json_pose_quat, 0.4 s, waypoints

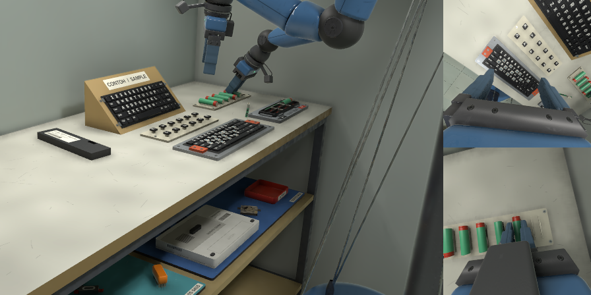R 614 -362 30, 55 -8 -83, -13 -99 1, 18. L 502 132 205, 12 -4 -99, 43 -90 9, 94. Base. Camera -15 1369 443, 33 -89 -32, -93 -37 7
{"right": {"position": [0.614, -0.362, 0.030], "rotation": [0.021, 0.955, -0.060, 0.289], "gripper": 0.018}, "left": {"position": [0.502, 0.132, 0.205], "rotation": [0.032, 0.973, 0.224, 0.053], "gripper": 0.094}, "base": [0.000, 0.000, 0.000]}

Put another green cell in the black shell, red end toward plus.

{"right": {"position": [0.614, -0.362, 0.034], "rotation": [0.019, 0.954, -0.070, 0.292], "gripper": 0.011}}
